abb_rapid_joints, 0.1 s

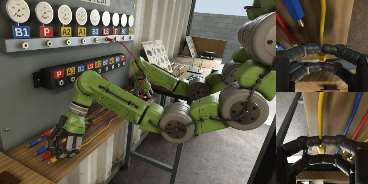R joints -7 10 30 69 96 139 121, 552 -257 20, 2 -48 -88, 100 5 0, 0, tips 18 -6 130, 18 7 130, -18 5 131, -18 -5 130. L joints 6 8 37 62 112 119 117, 576 369 21, 10 48 -87, -98 19 -1, 0, tips 18 6 130, 18 -7 131, -18 -5 131, -18 6 131. Torso joints 660. Base. Camera 176 708 452, 37 -86 -36, -90 -43 10
T_ROB_R: MoveAbsJ [-7.4,10.4,30.0,68.6,96.1,139.4,120.9], vmax, fine, tool0;
T_ROB_R: g_MoveTo 0.0;
T_ROB_R: Set_thumb [18.3,-6.1,129.9];
T_ROB_R: Set_index [18.4,6.7,129.8];
T_ROB_R: Set_middle [-18.4,4.8,130.7];
T_ROB_R: Set_ring [-18.4,-5.1,130.4];
T_ROB_L: MoveAbsJ [6.3,8.4,37.0,61.7,112.0,118.8,116.8], vmax, fine, tool0;
T_ROB_L: g_MoveTo 0.0;
T_ROB_L: Set_thumb [18.2,5.7,130.3];
T_ROB_L: Set_index [18.4,-6.8,130.8];
T_ROB_L: Set_middle [-18.4,-5.4,131.3];
T_ROB_L: Set_ring [-18.4,5.5,131.4];
Set_torso [660.4];
Set_base [0.0,0.0,0.0];

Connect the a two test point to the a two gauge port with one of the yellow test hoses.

T_ROB_R: MoveAbsJ [-7.6,10.0,31.3,68.5,94.7,141.0,119.4], vmax, fine, tool0;
T_ROB_R: Set_thumb [18.3,-1.1,126.8];
T_ROB_R: Set_index [18.4,-2.4,124.7];
T_ROB_R: Set_middle [-18.4,-5.2,124.7];
T_ROB_R: Set_ring [-18.4,4.9,124.4];
T_ROB_L: MoveAbsJ [6.2,8.2,37.9,61.9,111.2,120.1,115.8], vmax, fine, tool0;
T_ROB_L: Set_thumb [18.2,0.7,126.2];
T_ROB_L: Set_index [18.4,3.2,124.7];
T_ROB_L: Set_middle [-18.4,6.6,124.3];
T_ROB_L: Set_ring [-18.4,-6.5,124.4];
Set_base [0.1,0.0,0.0];
